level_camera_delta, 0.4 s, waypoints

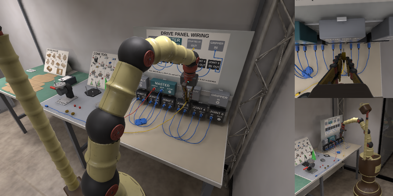R 241 524 810, 9 98 17, 88 0 -47, 13. Base. Camera 736, -1 54 84, 100 3 0

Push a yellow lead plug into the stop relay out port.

R505507510501500500487 B500500500
